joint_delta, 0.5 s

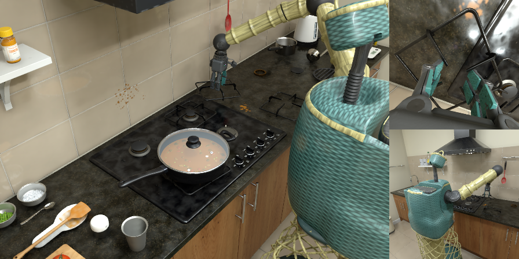R joints 128 38 30 92 -56 -57 18, 815 -345 90, 4 4 -100, -18 98 4, 56. Torso joints 629. Base. Camera -261 1117 1098, 53 -62 -58, -77 -64 -1

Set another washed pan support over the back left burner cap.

R489404563508525485512490 B500500500
